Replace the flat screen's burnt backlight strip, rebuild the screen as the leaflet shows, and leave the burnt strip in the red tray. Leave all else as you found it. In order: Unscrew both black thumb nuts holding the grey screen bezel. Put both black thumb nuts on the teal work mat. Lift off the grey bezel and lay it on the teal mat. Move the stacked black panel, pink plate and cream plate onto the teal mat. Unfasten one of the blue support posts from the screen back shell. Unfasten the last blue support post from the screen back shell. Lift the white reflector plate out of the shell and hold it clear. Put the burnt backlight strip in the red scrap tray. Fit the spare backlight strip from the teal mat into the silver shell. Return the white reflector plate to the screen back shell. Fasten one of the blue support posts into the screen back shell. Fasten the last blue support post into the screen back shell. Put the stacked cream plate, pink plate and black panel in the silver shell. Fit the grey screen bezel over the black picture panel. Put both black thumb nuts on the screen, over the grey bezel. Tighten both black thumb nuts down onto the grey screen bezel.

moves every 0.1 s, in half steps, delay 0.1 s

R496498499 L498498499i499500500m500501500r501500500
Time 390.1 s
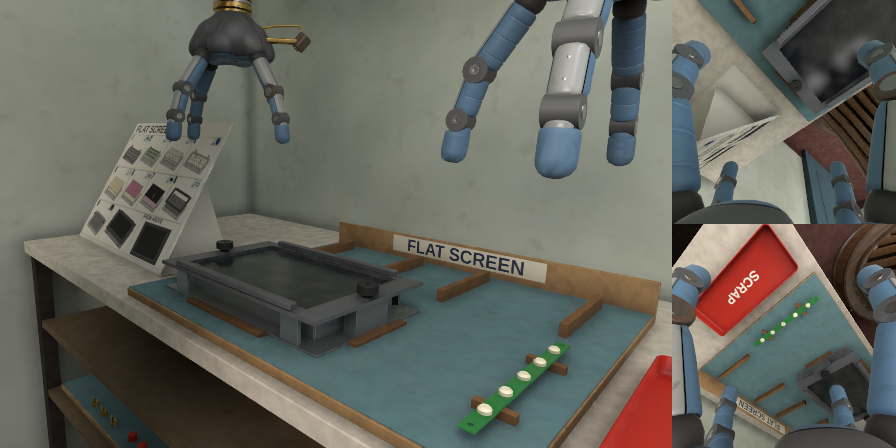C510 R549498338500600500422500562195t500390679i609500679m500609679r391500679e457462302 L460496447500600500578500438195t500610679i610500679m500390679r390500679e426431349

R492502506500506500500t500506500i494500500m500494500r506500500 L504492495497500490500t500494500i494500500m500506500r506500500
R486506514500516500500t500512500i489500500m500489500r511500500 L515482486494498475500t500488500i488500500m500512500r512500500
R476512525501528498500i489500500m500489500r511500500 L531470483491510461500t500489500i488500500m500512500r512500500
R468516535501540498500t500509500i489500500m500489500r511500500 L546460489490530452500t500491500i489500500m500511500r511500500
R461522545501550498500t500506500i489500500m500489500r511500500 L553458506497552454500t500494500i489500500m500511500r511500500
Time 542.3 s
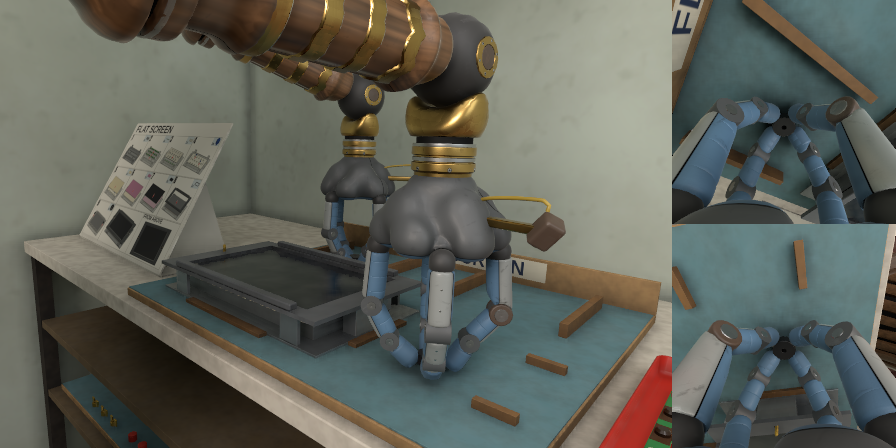C510 R527551363500600500401500515022t500479678i521500678m500520677r480500678e451462294 L512550461500600499560499420021t500520678i520500677m500480677r480500678e429435415

R498480498m500484492 L498476500
R498462500 L496456497
R497444504502496500500 L490442496500496500500i484499492
R492436509500490500500 L481434493500492500500
R484440522500480500500i485499492r516501491 L466440486500482502500e456532484
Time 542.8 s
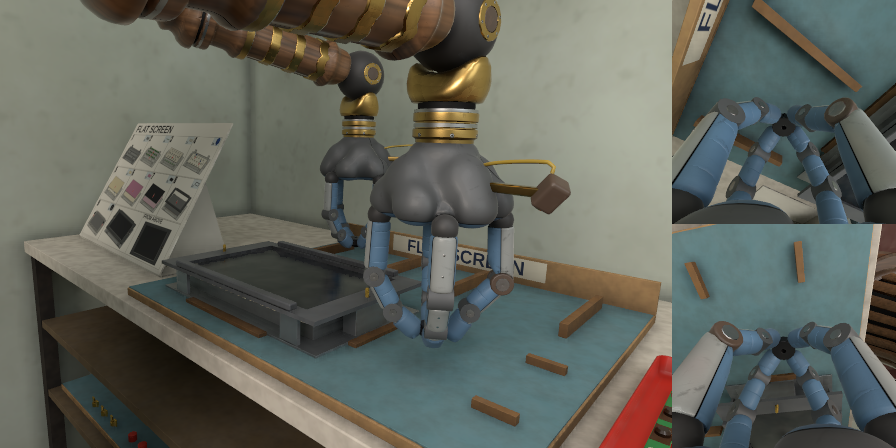C510 R527543363500600500401500513019t500480678i519500677m499519677r481499678e450462293 L511542461501600500561499421019t500519678i519501677m500481677r481500678e424440411

R475450536500466500500 L447454481500470502500
R466464557500450500500 L426472473500456502500
R457476570498438500500 L407486465498444502500
R455486569498434500500 L397494462498438502500
R458492564500440502500 L395496459500438502500
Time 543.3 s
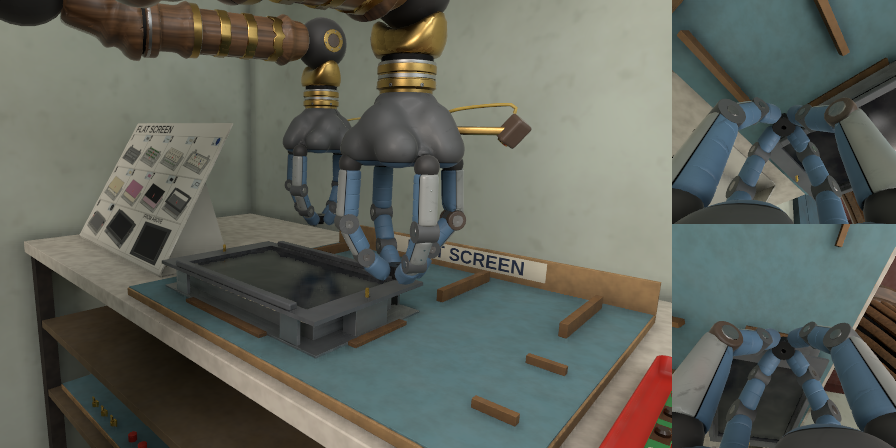C510 R519531376501600500403501474019t500480678i519500677m499519677r481499678e451462296 L495531455501600500584499445019t500519678i519501678m500481677r481500678e405453401

R467496547502454502500 L395498459499438504500
R478496531502470500500 L397500460499438504500
R489498514502486500500m502486492r516502491 L403500461500442502500
R495500503500496500500 L411498464498448502500
L432498472498458502500
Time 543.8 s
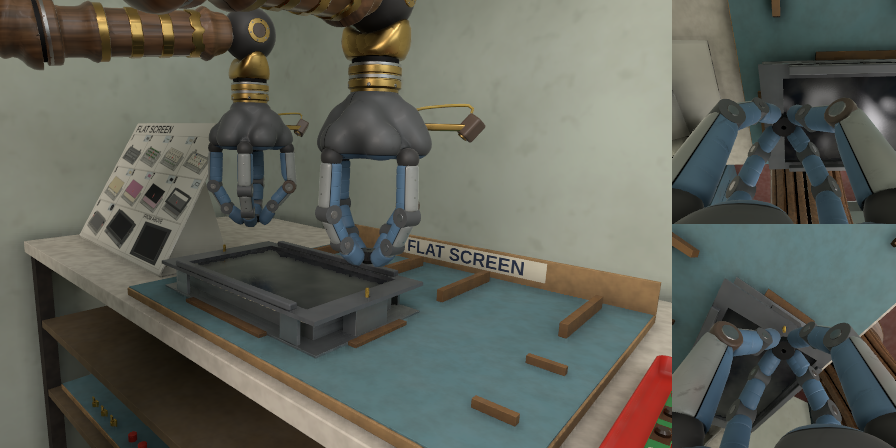C510 R512530388500600500420500440019t500480678i519500677m500519677r481500678e454461300 L465530443501600500600499506019t500519678i519501678m500481677r481500678e379461387

R500498498502500500500 L454500482500472502500
L477500492500486502500i483498491m499516492
L492500497
hold
hold
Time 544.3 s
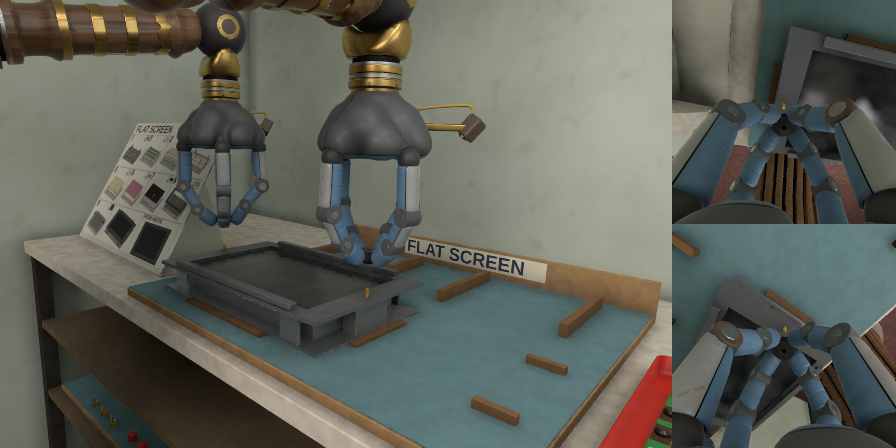C510 R512530388500600500420500440019t500480678i520500678m500519677r481500678e455461300 L457530440501600500597499524019t500519678i519500678m500481678r481500678e370462382

hold
hold
L498498498
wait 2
R498502498 L498502498500498500500
R498506498 L498506498500496500500
R498508498 L498508498500494500500
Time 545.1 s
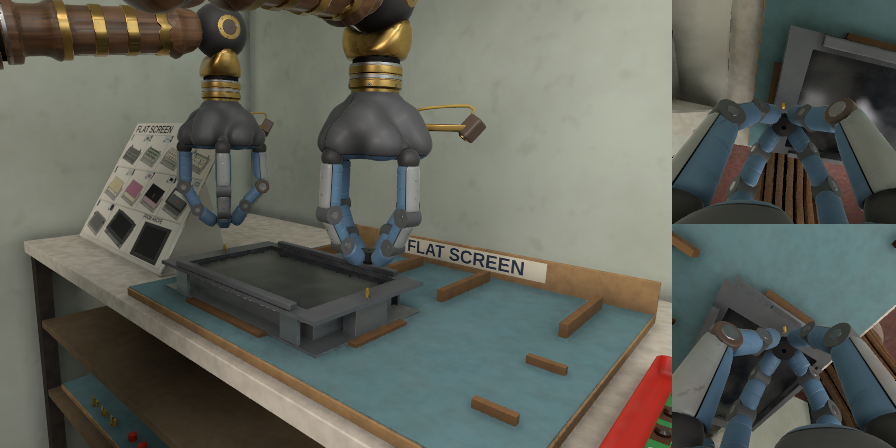C510 R512530387500600501420500440019t500480678i520500678m500519677r481500678e454461300 L457530440500600500597500525019t500519678i519500678m500481678r481500678e370462382

R500510498498500500500 L498508500500494500500
R500510498 L498508500500494500500
R498508498 L500508498500494500500
R498510498 L500510498502494500500
R498510498 L498510498502492500500
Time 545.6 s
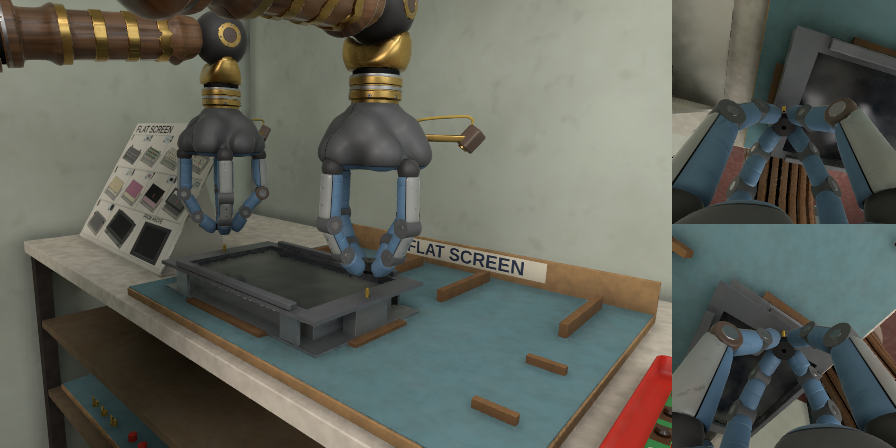C510 R512533387500600499420500440019t500480678i520500678m500519677r481500678e455461300 L457533440500600499596500529019t500519678i519500678m500481678r481500678e370462382

R498508498 L498508498500494500500
R500508498 L498508500500496500500
R500510500 L498508500500496500500
R498510500 L498508498
R498510498 L498508498
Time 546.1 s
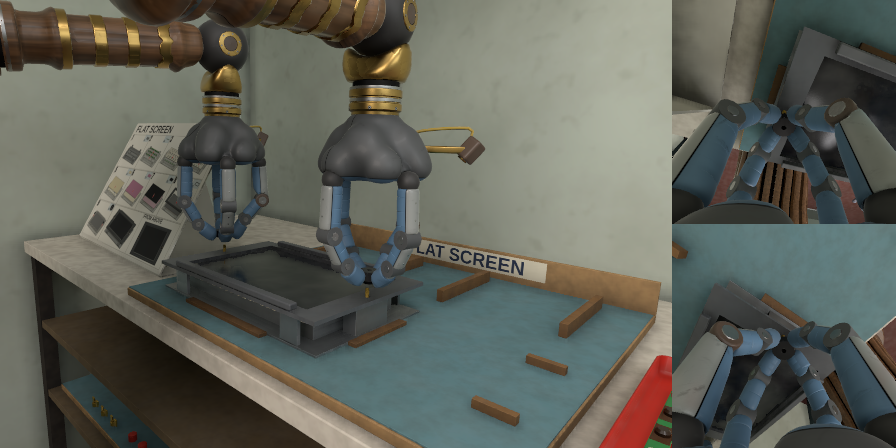C510 R512536387500600499420500440019t500480678i520500678m500519677r481500678e455461300 L457536440500600500594500535019t500519678i519500678m500481678r481500678e370462382

R498510498 L498508498
R498508498 L500508498
R498512498 L500508500
R498516498 L500510500
R500498500 L500498498
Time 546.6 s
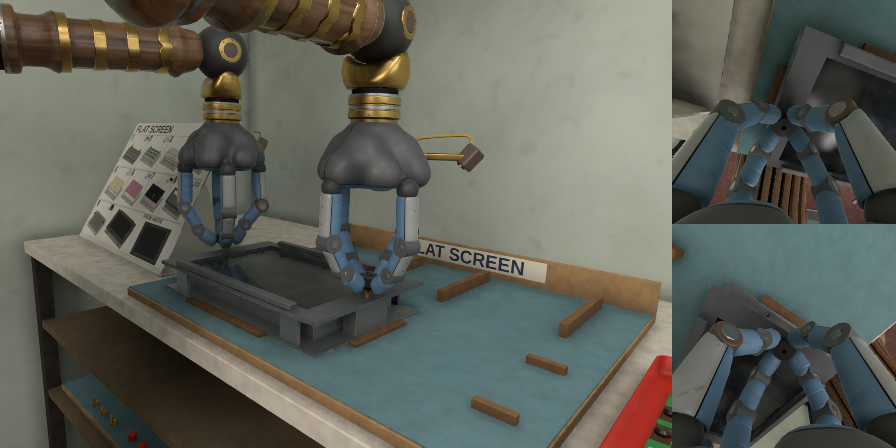C510 R512538387500600500420500440019t500481678i520500678m500519677r482500677e455461300 L457538440500600500594500535019t500519677i519500678m500480678r481500678e370462382

Rm499485492r515500492 L498496498
hold
hold
hold
R498500498
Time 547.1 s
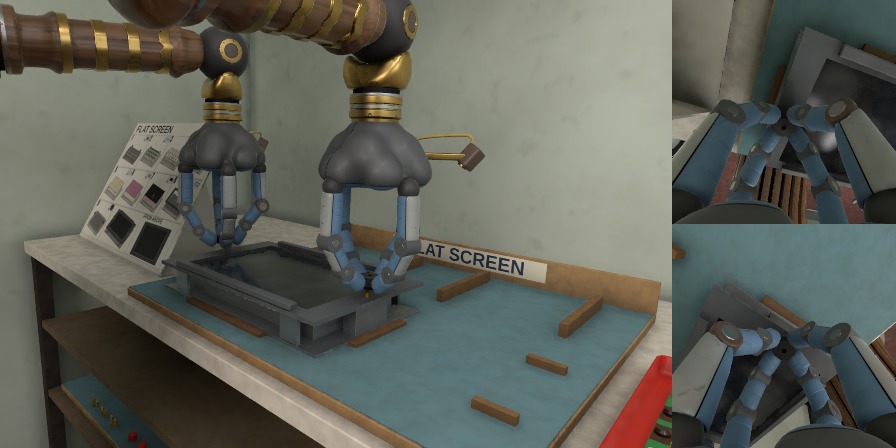C510 R512538387500600499420500440019t500480678i520500678m500519677r481500677e455461301 L457538440500600500594500535019t500519677i519500678m500480678r481500678e370462382

hold
R499502496 L500500498
Lt500491496m499516491
R498502500 L500500500
R498502502m501485493 L500500502
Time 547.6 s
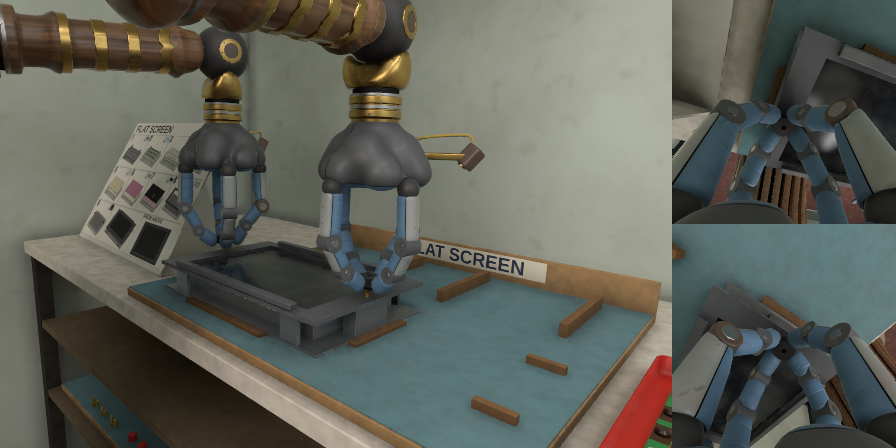C510 R512538387500600500420500440019t500480678i520500678m500519677r481500677e455461300 L457538440500600500594500535019t500519678i519500678m500480678r481500678e370462382

R496502501 L496500501
R494502499 L494498499
R497498495 L497498495
R499498494 L497500493
R501500494 L499500496
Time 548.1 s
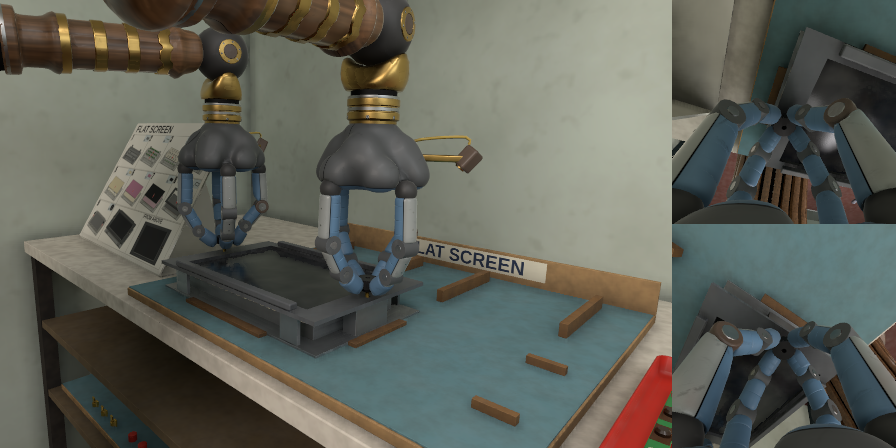C510 R512539387500600499420500440019t500480678i520500678m500519678r481500677e455461300 L457538440500600500594500535019t500519678i519500678m499481678r481500678e370462382

L501500496
R500504498 L500504498
R500506498 L498506500
R500506498 L498506500
R500506498 L498504498
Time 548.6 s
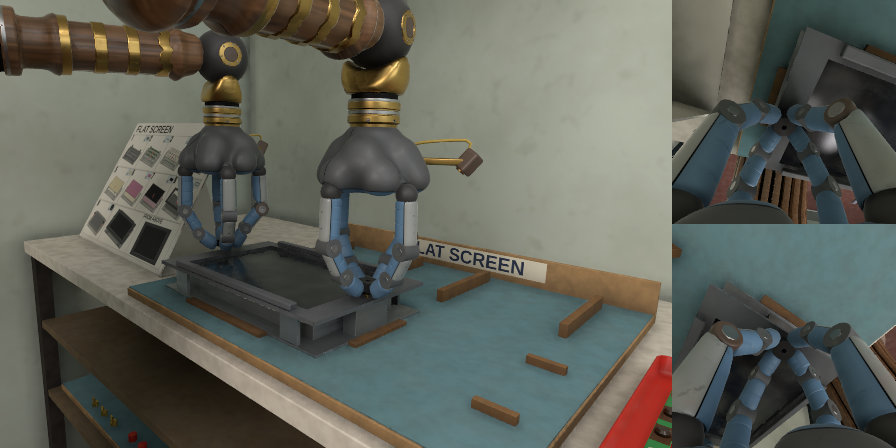C510 R512540387500600500420500440019t500480678i520500678m500519678r481500677e455461300 L457539440500600500594500535019t500519678i519500678m499481678r481500678e370462382

R498504498m502485491r517502491 L498502498
hold
hold
R498502498500506500500 L498500498500506500500
R498502498500514500500 L498500498500514500500
R498502498500530500500 L498500498500530500500
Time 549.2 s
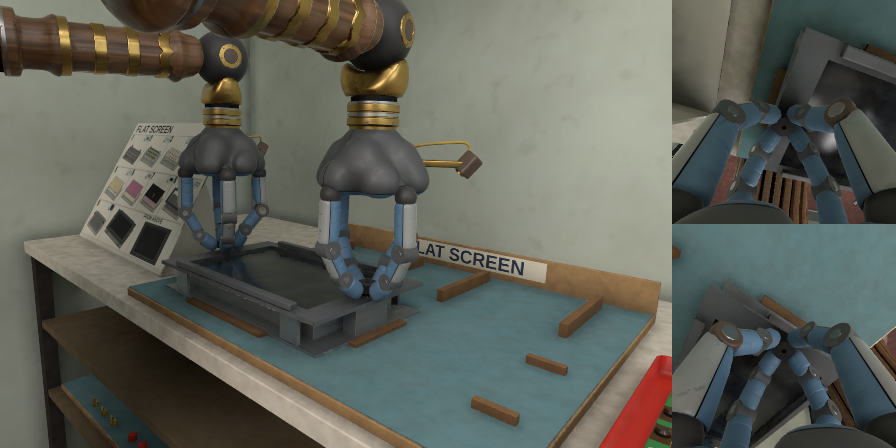C510 R512540387500600500419500441019t500480678i520500678m500519677r481500677e455461300 L457540440500600500594500534019t500519678i519500678m499481678r481500678e370462382

R498502498500550500500 L498500498500550500500
R498502498500572500500 L498500498500570500500
R498502498500586500500 L498500498500586500500t500490495r517498491
R499502496500592500500 L498500498500592500500
R499502496500594500500 L498500498500594500500
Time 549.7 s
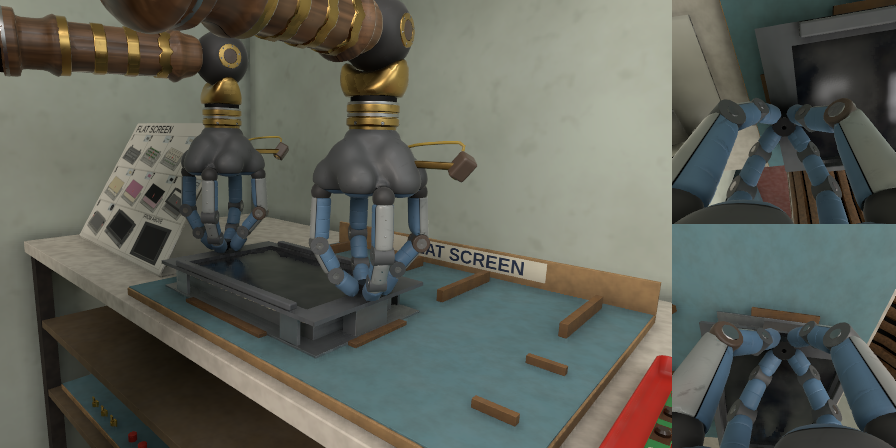C510 R512540387500600500401500483019t500480678i520500678m501519677r481501677e455461300 L457540440500600500599500488019t500519678i519500678m499481678r481500678e370462382

R499502496500596500500 L498500498500594500500
R497502495500596500500 L498500500500592500500
R496502497500594500500i485500493m500484491r517500491 L498500500502592500500
R496502497500594502500 L498500500502594500500
R497502495502594502500 L498500500500594500500
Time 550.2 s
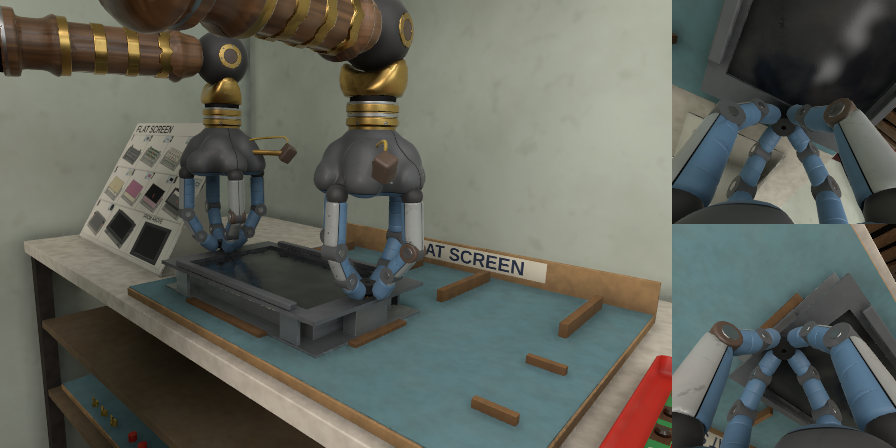C510 R512540387501600500426501567019t500480678i520500678m501519677r481501678e454461300 L457540440500600500552500414019t500519678i519500678m499481678r481500678e370462382

R496502497500594500500 L498500500500592500500
R496502497500594500500 L498500500500592500500
R496502497500594500500 L498500500500594500500
R496502497500594502500 L498500500500594500500
R496502497500594502500 L498500500500592500500
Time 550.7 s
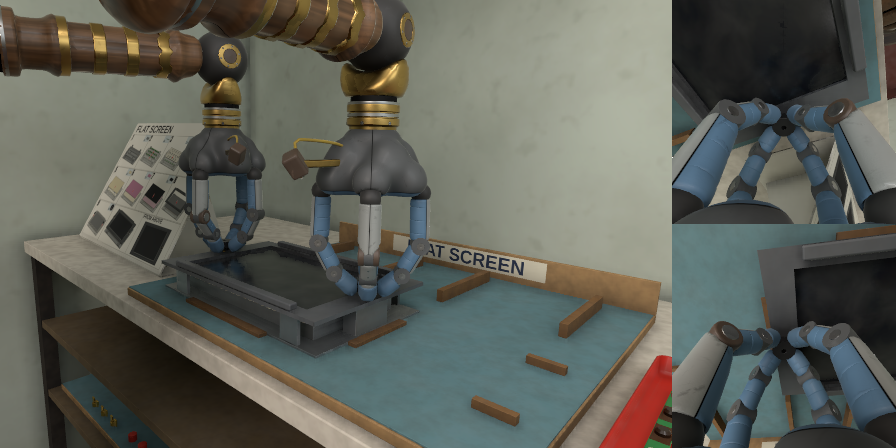C510 R512540387501600500517500599019t500481678i520500678m500519677r481500678e454461300 L457540440500600500455500410019t500519678i519500678m499481678r481500678e370462382

R496502497500594500500 L498500500502592500500
R496502497500596500500 L500500500502592500500
R496502497500596500500 L500500500500594500500
R496502497500594500500 L500500500500594500500
R496502497500594500500 L500500500500592500500
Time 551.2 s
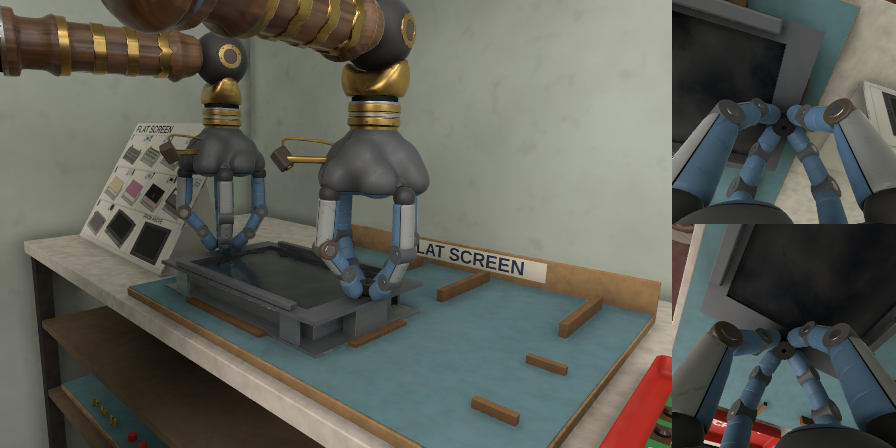C510 R512540387500600500588500547019t500481678i520500678m501519677r481500678e455461301 L457540440500600500402500480019t500519678i519500678m499480678r481500678e370462382

R496502499502594500500 L498500500500592500500
R496500499502594500500i485500492r517500490 L498500500500594500500
R496500499500594500500 L500500500500594500500
R496502499500590500500 L500500498500588498500
R496500499500556500500 L498500498500556498500
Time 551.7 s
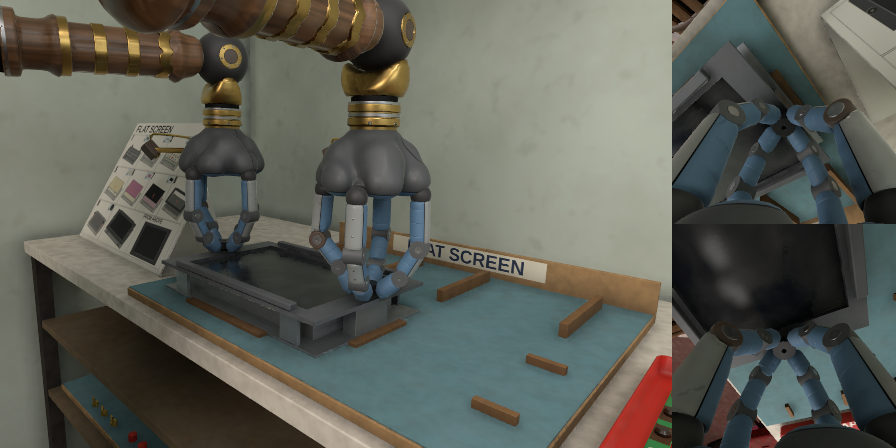C510 R512540387500600500591500459019t500481678i520500678m501519677r481500678e454461300 L457540440499600500424500565019t500519678i519500678m499480678r481499678e370462382

R496500499500518500500 L498500498500520500500
hold
Li483500491m501516492
Rt499507496i488500494m500487493r514500492 Lt500493496i486500493m501513494r514499493
Rt500503499i495500498m500495498r506500498 L500498498500498500500t500497499i495500498m500505498r505500498
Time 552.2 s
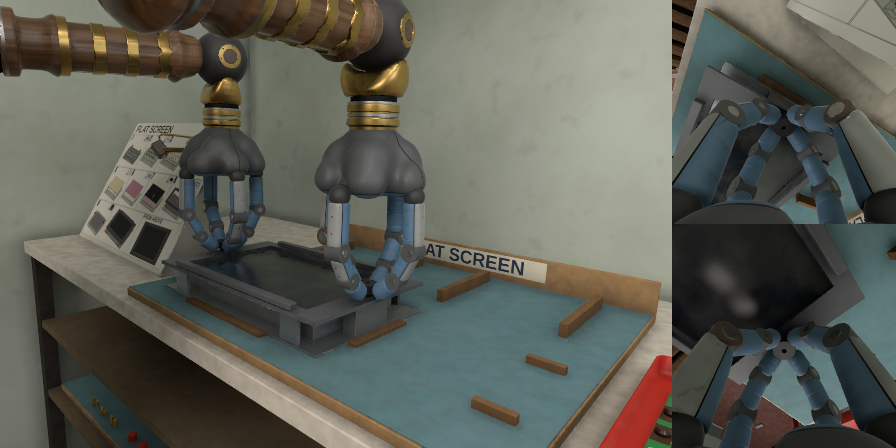C510 R512540387500600500578500437019t500481678i520500678m501519677r482500678e454461300 L457540440500600500443500582019t500519678i519500678m499480678r481500678e370462382

R498498500500496500500t500499500i501500500m500501500r499500500 L500498498500496500500t500501500i500499500m499500500r499500500
R498498500500488500500i501500500m500501500r499500500 L498498498500490500500t500501500i501499500m499499500r499500500
R498500498500478500500t500498499i502500499m500501499r498500499 L498498500500480500500t500502499i502499499m499498499r498500499
R498500498500460500500t500498499i502500499m500502499r498500499 L500498500500460500500t500502499i502499499m500498499r498500499
R498500500500442500500t500494500i506499500m500505500r494500500 L500498498500442500500t500505500i505500500m500495500r495500500
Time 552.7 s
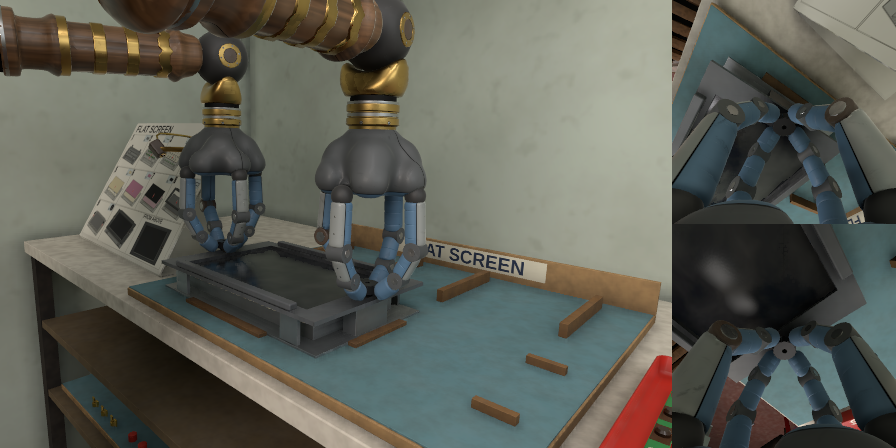C510 R512540387500600500583500444023t500479678i522500678m500521678r480500678e454461300 L457540440500600500436500577023t500521678i521500678m500478678r478499679e370462382

R498498500500424500500t500494501i506499501m500507501r493500501 L498498498500426500500t500507501i507500501m500493501r494500501
R498498498500414500500 L498500500500414500500m500495501
R498498498500410500500t500497501 L498500500500408498500r497501500
R500500498500408500500 L498498500500408498500m500499500
R500500498500410500500r499500500 L498498498500410500500
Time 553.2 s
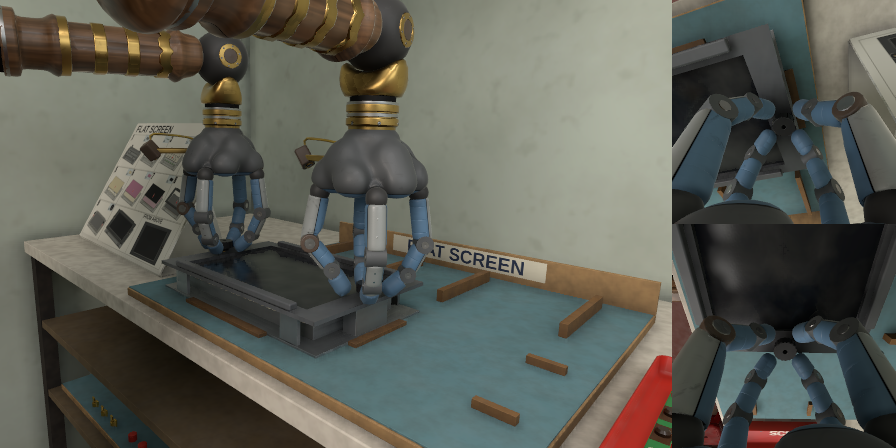C510 R511540387500600500599500515036t500472678i528500679m500528679r473500678e454461300 L457540440500600500401500513036t500528679i528500679m500472679r473499679e370462382

R500498498500410500500 L500500498500410500500
R498498500500408500500 L500500500500408500500
R498498500500408500500 L498498500500408500500
R498500498498410498500 L498498498500410500500
R498500498500410498500 L498498498500410500500
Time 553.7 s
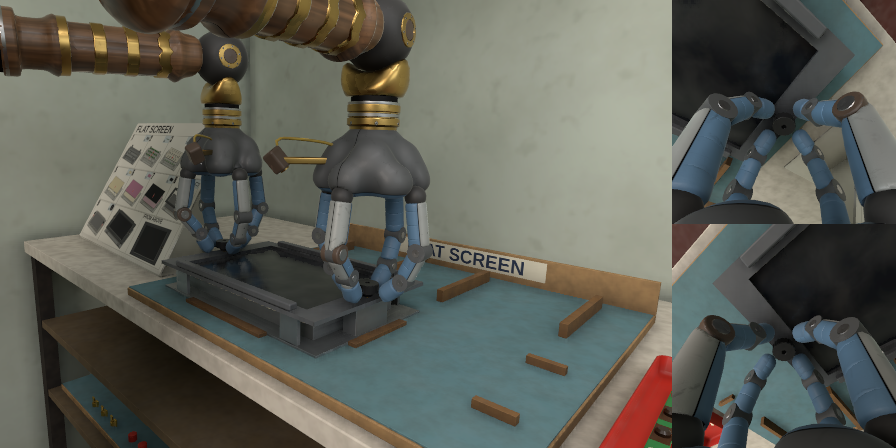C510 R511540387500600500550500586038t500471679i528500679m500528679r472500678e454461300 L457540440500600500427500431037t500528679i528500679m500472679r472500678e370462382

R498498500500408500500 L498498498500408500500
R500498500500408500500 L498498498500408500500
R500498498500410500500 L500500500500410498500
R498498498500410500500 L500500500500410498500
R498498498500410498500 L498498498500410500500
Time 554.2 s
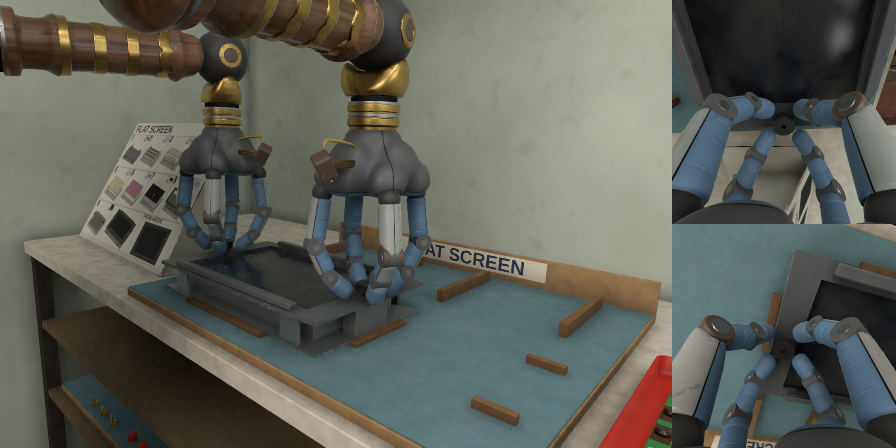C510 R512540387500600500465500593038t500471679i528500679m500528679r472500678e454461300 L457540440500600500508500400037t500528679i528500679m500472679r472500678e370462382

R498500498500410498500 L498498498500408500500
R498500500498408500500 L498498500500408500500
R498498500498408500500 L498498500500410500500
R498498498500410500500 L500498498500410500500
R498498498502410500500 L498500498500408500500
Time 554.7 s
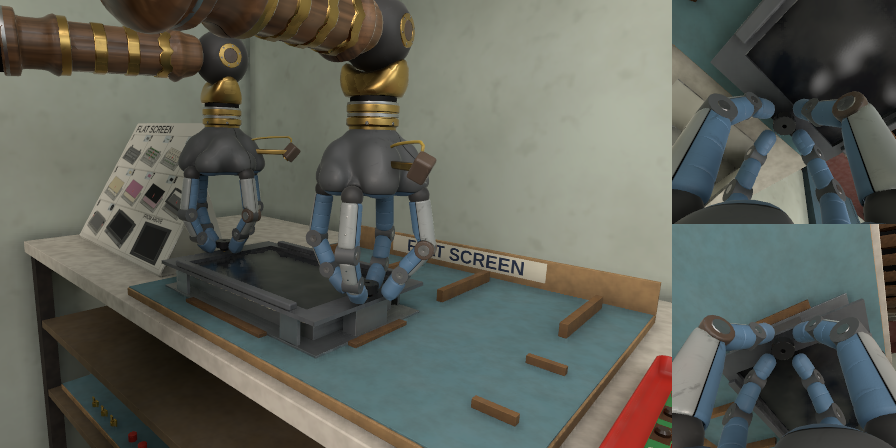C510 R511540387500600500405500531038t500471679i528500679m500528679r472500678e455461300 L457540440500600500583500444037t500528679i528500679m500472679r472500678e370462382

R500498498500408500500 L498500498500408500500
R500500498500408498500 L498498498502410500500
R498500500500414500500 L498498500502414500500
R498498500500446500500 L498498500500444498500
R500498498500482500500
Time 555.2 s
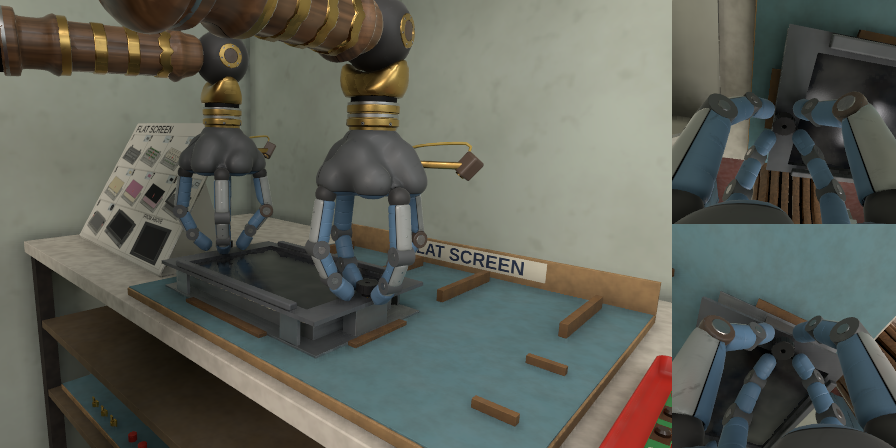C510 R511540387500600500415500447038t500471679i528500679m500528679r472500678e455461300 L457540440500600500596500528037t500528679i528500679m500472679r472500678e370462382

R498498498
L500500498
hold
hold
Rt500505500i495500500m500495500r504500500 Lt500495500i495500500m500505500r504500500
R500498500502500498500t500510500i489500500m500490500r510500500 L498498498500500502500t500489500i489500500m500510500r509500500
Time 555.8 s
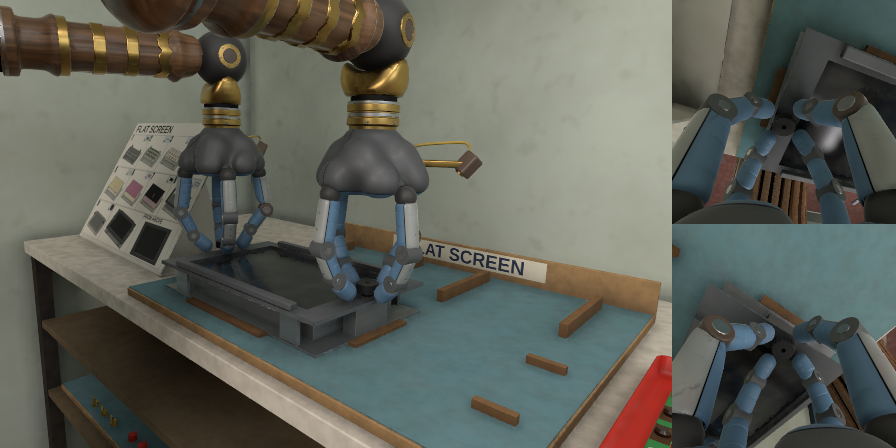C510 R511540387500600500420500440038t500471679i528500679m500528679r472500678e455461300 L457540440500600500594500535037t500528679i528500679m500472679r472500678e370462382

R500498500502502498500t500512500i489500500m500488500r511500500 L498498498500502502500t500489500i488500500m500511500r511500500
R498500498500504500500t500502499i496500498m500496498r503500498 L498498500500504500500t500498499i496500498m500504498r503500499
R498500498500510500500t500504496i491500494m500493495r507500495 L498500500500510500500t500496496i492500495m501507495r506500496
R498500498500518500500t500508494i485500491m500486491r513500492 L498500498500518500500t500491493i487501491m501513491r512500492
R498498498500536500500t500507496i489501494m500490495r510500495 L498498498500536500500t500492496i490501494m501510495r510499495
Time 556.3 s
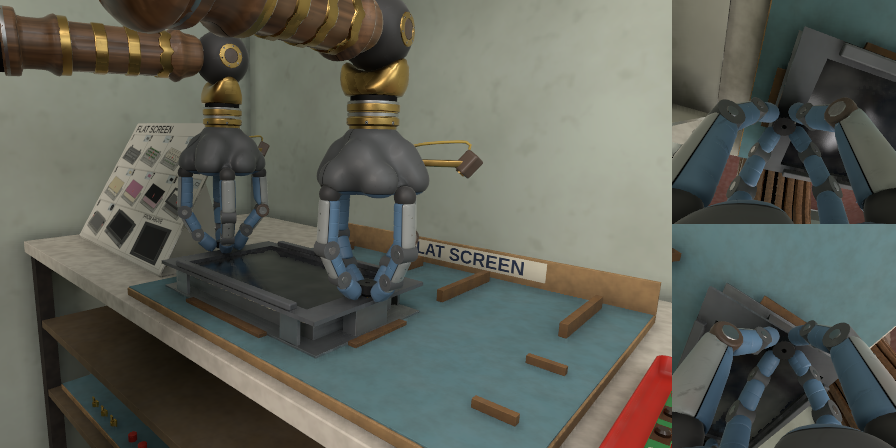C510 R512540387500600500418501443023t500478678i521499679m500521678r479500678e454461300 L457540440499600500595501532023t500522679i521499679m499479678r478501678e371462382

R498496500500556500500 L498496498500558500500
R498496500500574500500t500507497i489502494m500490495r509499495 L498496498500576498500i490501494r509499495
R498496498502588500500t500508496i486502493m499488494r512499494 L498496500500586498500t500491495i487501493m501512494r512499494
R498496498502592500500t500510495i484502491m499486492r513499493 L498496500500590500500t500490495i485501492m500514493r513500493
R498496498500592500500r514499493 L500496498500592500500t500490494i485500492m500514492
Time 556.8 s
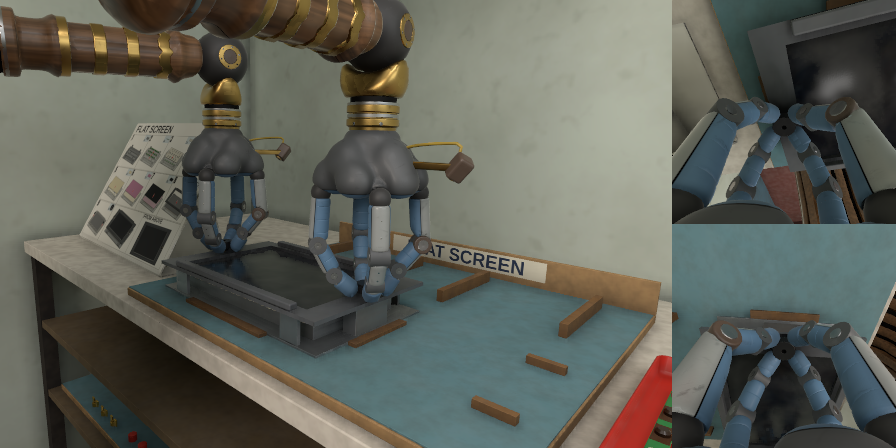C510 R512540387500600501400500499021t500480678i520499678m500520678r480501677e454461300 L457540440500600500596500473021t500520678i520500678m500480678r480500677e370462382

R498496500500592500500 L500496498500592500500
R498496500500592500500i485501492 L498496500500592500500
R498496498502592502500r514498493 L498496500500592500500
R498496498502592502500 L498496498500592500500
R498496500500592500500 L498494498500592500500
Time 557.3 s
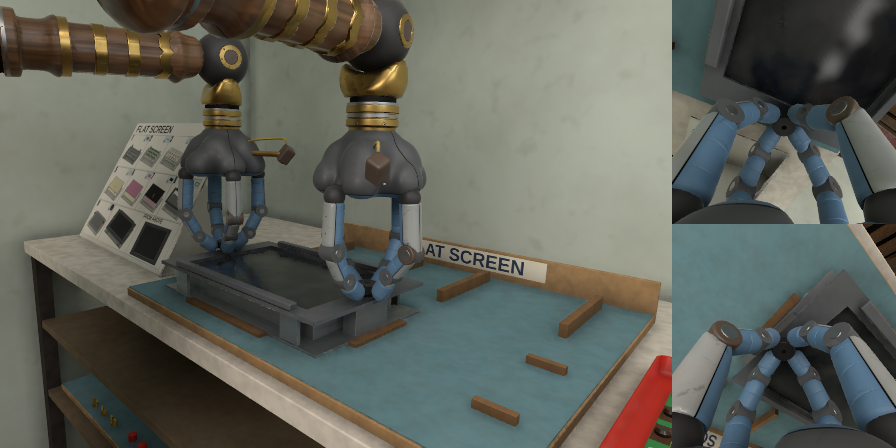C510 R512540387500600501437500578021t500480678i520499678m500520677r480500677e454461300 L457540440500600500539500408020t500520678i520500678m500480677r480500677e370462382

R498496500500592500500 L498496498500592500500
R498496498500592500500 L498496500500592500500
R498496498502592500500 L498494500500592500500
R498496498502592500500 L498494498500592500500
R498496498500590502500 L498496498500592500500
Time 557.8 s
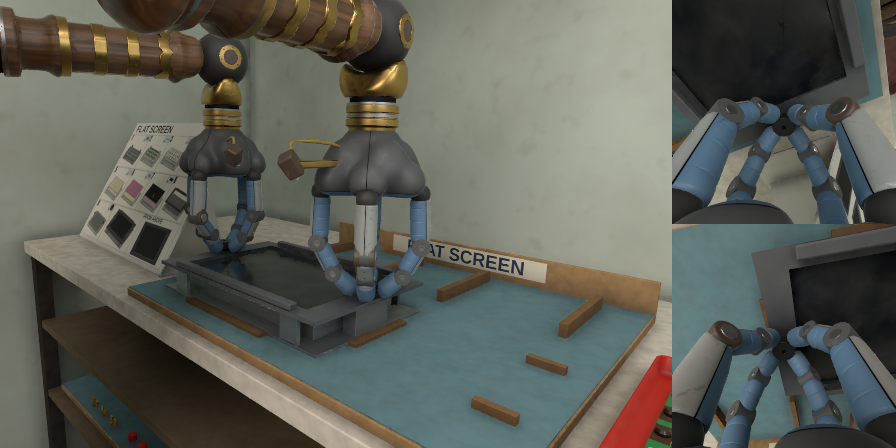C510 R512540387501600500522499598021t500480678i520499678m500520677r480500677e454461300 L457540440500600500452500412020t500520678i520500678m500480677r480500677e370462382

R498496498500590502500 L498496498500592500500
R498496498502592500500 L498494498500592500500
R498496498502592500500 L498494500500592500500r513501493
R498496498500592500500 L498496500500590500500
R498496498500592500500 L498494498500590500500
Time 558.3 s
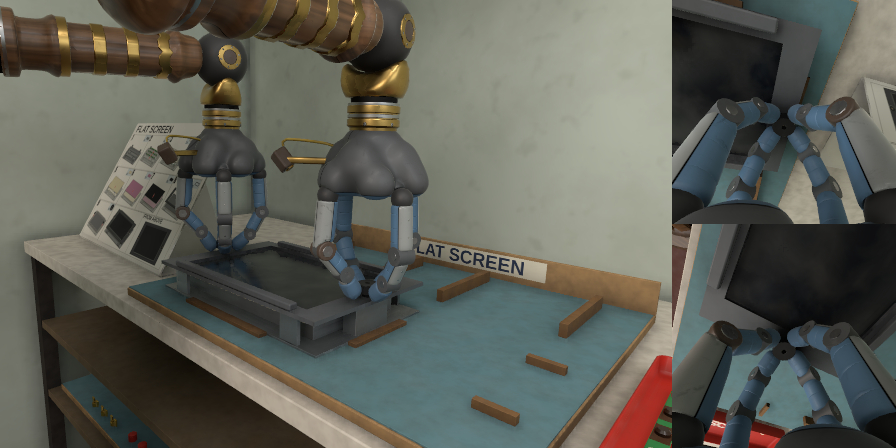C510 R512540387500600500586500552021t500480678i520499678m500520678r480500677e454461300 L457540440500600500403500475020t500520677i520500678m500480677r480500677e370462382

R498496498500592500500 L498494498500592500500
R498496498502592500500 L498496500500592500500
R498496498502592500500 L498494500500592500500
R498496498500586500500 L498494498500586500500
R498496500500552500500 L498494498502552500500
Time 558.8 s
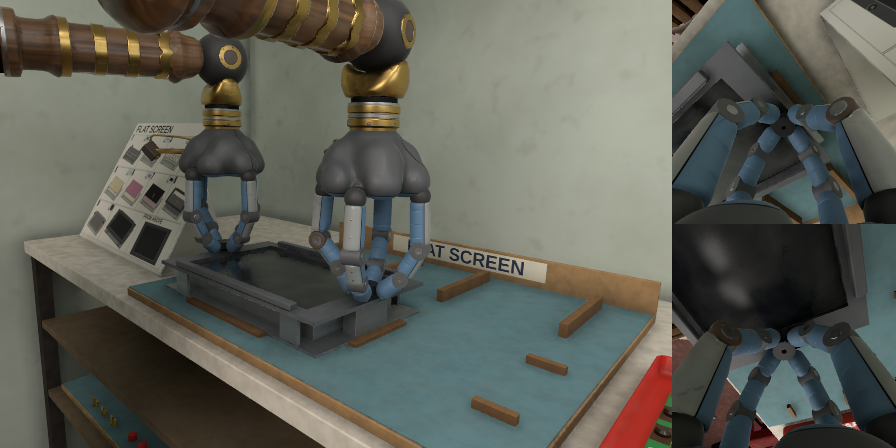C510 R512540387500600501590500457021t500480678i520499678m500520677r480500677e454461300 L457540440500600499425500567020t500520677i520500678m500480677r480500677e370462382

L498494500502516500500
Rt500508496i487502493m499489494r511497494 L498494500500502500500t500492496i488500494m500511494r511502494
Rt500506497i490502495m499491496r508497496 Lt500494497i491501495m500508496r508502496
Lt500493497i489501495m500510495r510502495
Lt500491496i487500493m500512494r511501494
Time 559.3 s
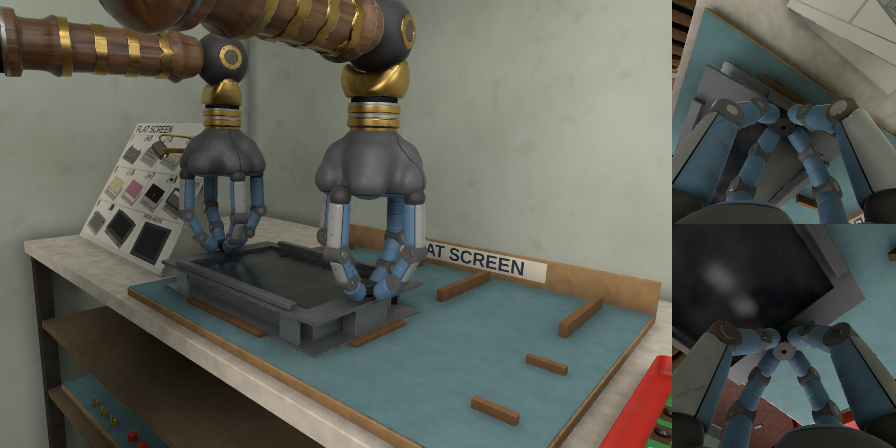C510 R512540387500600500578500437021t500480678i520499678m500520678r480500677e454461300 L457540440500600500443500582021t500520678i520500678m500480677r480501677e370462382

Lt500490495i485500492m500514493r513501493
Lm500514492
R498494500 Lt500494497i490501495m500509496r508502496
Lt500493496m500510495r509502495
Lt500494497m499509496r508502496
Lm499509495
hold
Rt500503498i495500497m500495497r504499497 Lt500497499i495500498m500505498r504501498
Rt500499500i499500500m500499500r501500500 L498496498500498500500t500499500i500499500m501500500r501500500
R498496500500494500500i501500500m500501500r499500500 L498496498500492500500t500501500i501500500m500499500r499500500
R498496500500484500500t500498500i502500500m500502500r499500500 L498496500500484500500t500501500i502500500m500498500r498500500
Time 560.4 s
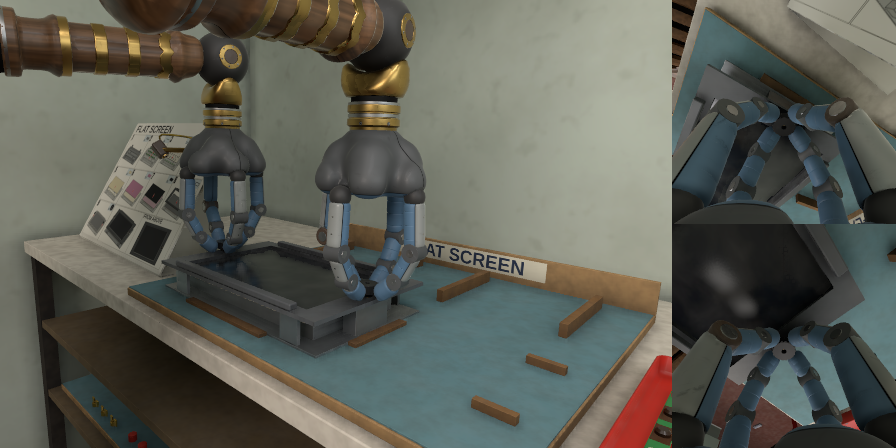C510 R512540387500600500578500438023t500479678i521500678m500521678r479500678e454461300 L457540440500600500442500582022t500521679i521500679m500479678r479501678e370462382

R498498498500468500500t500498500i502500500m500502500r498500500 L498498500500470500500t500502499i502500499m500498499r498500499
R498498498500450500500t500497500i503500500m500502500r498500500 L498500498500450500500t500503500i503500500m500497500r497500500
R498498498500432498500t500495500i506500500m500505500r495500500 L498500498500430500500t500506500i506500500m500495500r495500500
R498500498500418498500t500495501 L498498498500418500500m500495501r495499501
R498500498500410500500 L500498498500412500500t500504500r496499501
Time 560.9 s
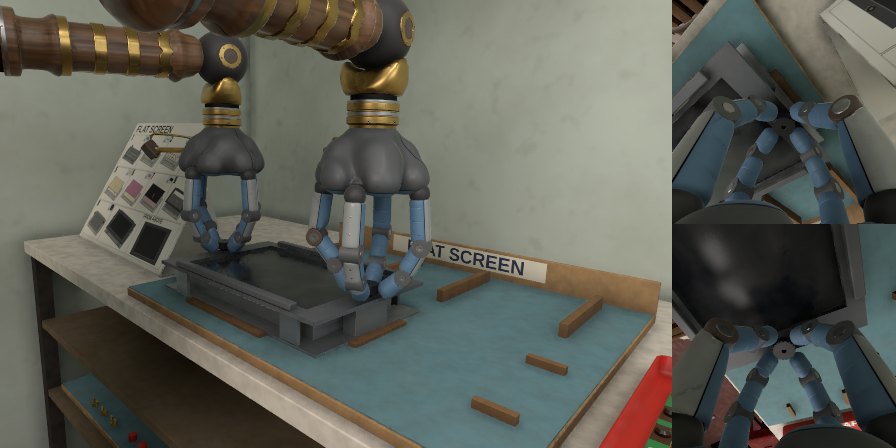C510 R512540388500600501596500473030t500475678i524500679m500525679r475500678e454461300 L457540440500600500415500553030t500525679i525500678m500475678r476501678e370462382

R500498498500408500500r498500501 L500498498500408500500
R500498498498410500500 L498498500500408500500m500499500
R498498498498410500500i501500500 L498498500500410500500
R498498500500408500500 L498500498500410500500m500499500r499500500
R498498500500408500500 L498498498500408500500
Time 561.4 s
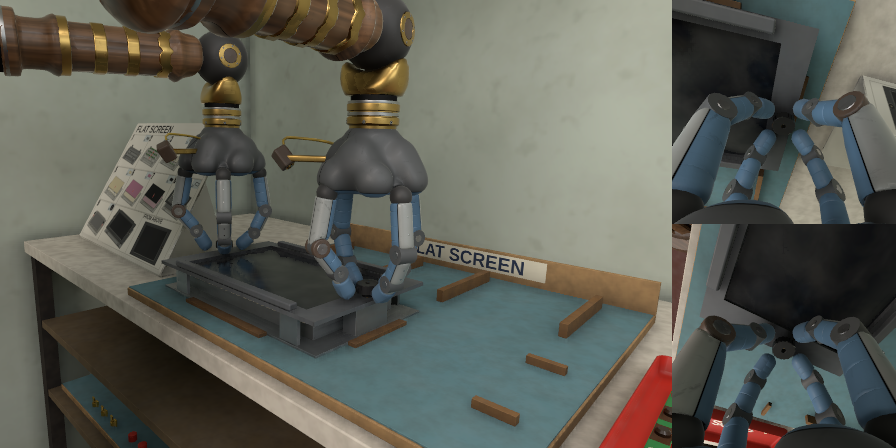C510 R512540387500600500582500557037t500472679i528500679m500528679r472500679e454461300 L457540440500600500405500468037t500528679i528500679m500472679r472500678e370462382

R498498498500410498500 L498498500500408500500
R500500498500410498500 L500498500500410500500
R498500500500408500500 L500498498500410500500
R498498500498408500500 L498498498500408500500
R500498498498410498500 L498498498500408500500
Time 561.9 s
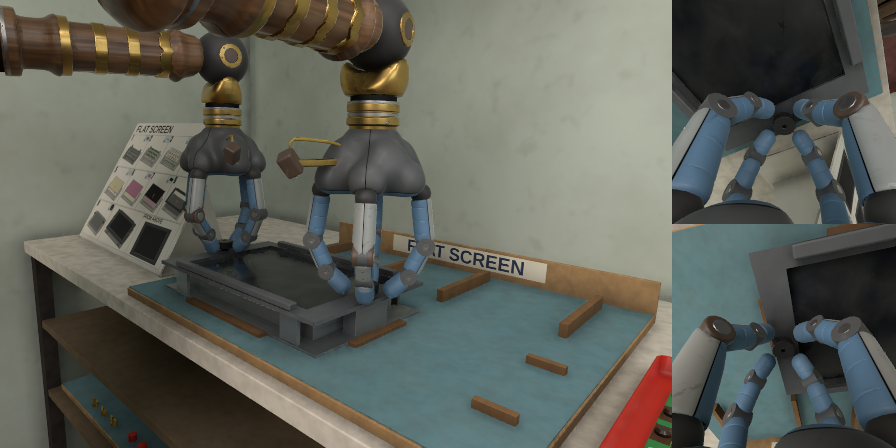C510 R512540388500600501506499600037t500472679i529500679m500528679r472500679e454461300 L457540440500600500466500406038t500528679i528500679m500471679r472500678e371462382

R500498498500410500500 L498500498500410500500
R498498498500410500500 L498498500500410500500
R498498498500410500500 L498498500502410500500
R498498500500408500500 L500498498502410500500
R498498500500408498500 L498498498500408500500
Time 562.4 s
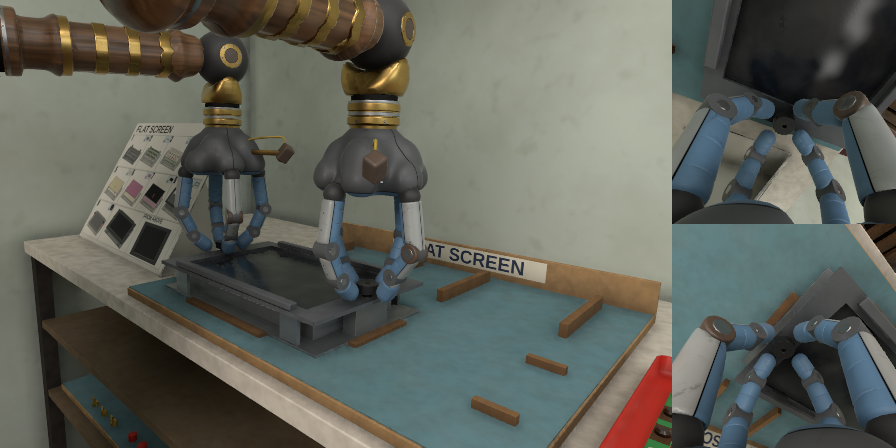C510 R512540387500600500427500568037t500472679i529500679m500528679r472500679e454461300 L457540440499600500552500414038t500528679i528500679m500471679r472500678e371462382

R498500498500410498500 L498498500500408500500
R498500498500410500500 L498498500500410500500
R498498498500408500500 L498500498500410500500
R500498498500408498500 L498500498502408500500
R500498498500410498500 L498498498502408500500
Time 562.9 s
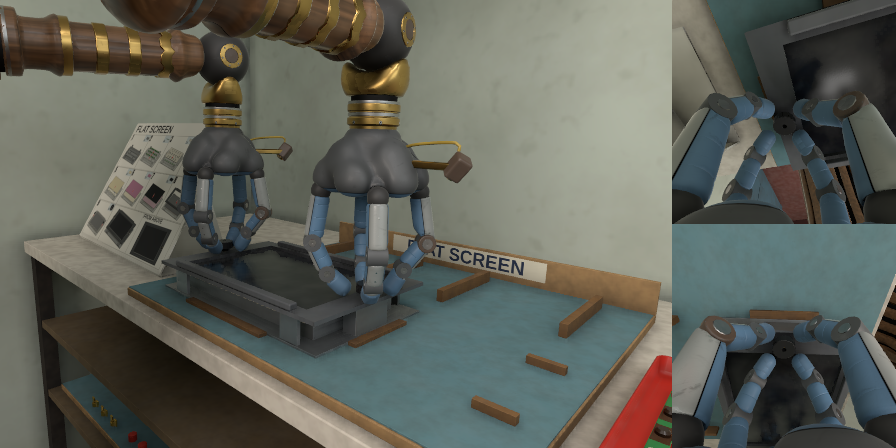C510 R512540388500600500401500485037t500472679i529500679m500528679r472500679e455461300 L457540440499600499599500486038t500528679i528500679m500471679r472500678e371462382

R498498500500430500500 L500498498500430498500
R498498500500468500500 L500498498500470500500
L498498500500494500500
hold
hold
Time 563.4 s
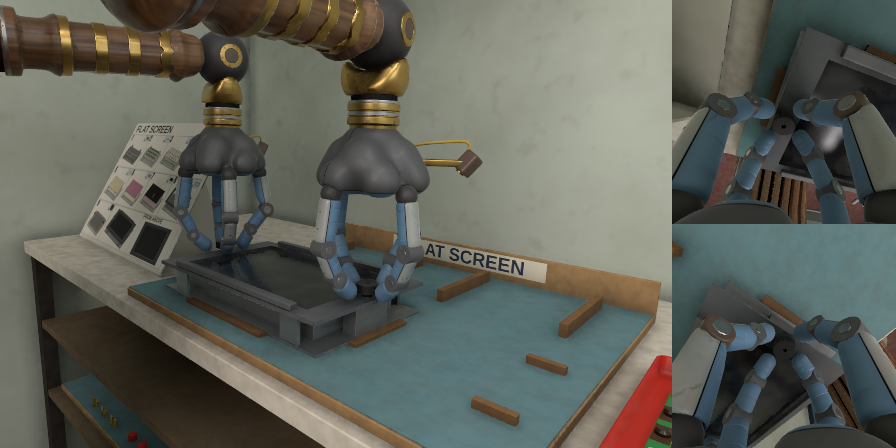C510 R512540388500600500421500439037t500472679i529500679m500528679r472500679e455461300 L457540440500600500593500536038t500528679i528500679m500471679r472500678e371462382

hold
hold
R498500498
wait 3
Rt500506500i495500500m500495500r506500500 Lt500495500i495500500m500505500r505500500
Rt500511500i490500500m500489500r512500500 Lt500490500i489500500m500511500r510500500
R500500498500502500500t500511500i489500500m500489500 L500498498500502500500t500489500i489500500m500512500r511500500
